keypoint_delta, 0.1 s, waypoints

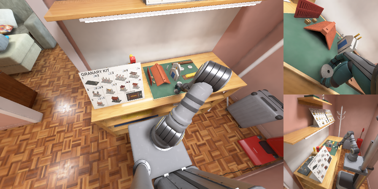R 311 693 475, 0 100 0, -3 0 100, 40, tips 13 12 105, 18 65 105, 3 65 105. Base. Head -15 58. Camera 715, 0 85 53, 100 0 0

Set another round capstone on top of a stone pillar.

R497478500498500516499500486t501512498i499491499m500496499 B500499500 E501498
